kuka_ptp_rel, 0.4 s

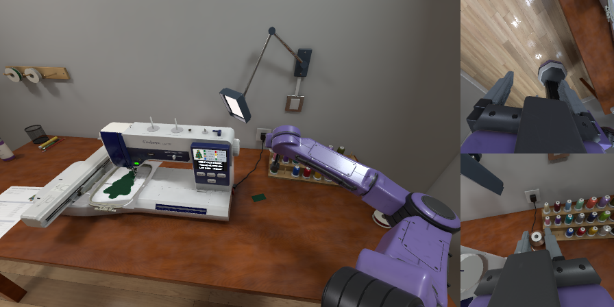R joints 149 100 40 112 -121 -84 87, 525 -600 269, 61 -59 -53, -69 -72 0, 31. L joints 152 1 -26 48 61 -134 30, 528 363 511, 0 0 -100, 0 -100 0, 94. Torso joints 693. Camera 119 -55 676, 64 -50 -58, -62 -79 0

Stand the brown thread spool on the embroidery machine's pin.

R: PTP_REL {A1 3.08, A2 -6.98, A3 4.09, A4 7.85, A5 13.24, A6 -12.44, A7 8.20}
R: GRIP(25.1)
L: PTP_REL {A1 0.05, A2 -0.03, A3 -0.01, A4 0.06, A5 -0.01, A6 0.01, A7 0.01}
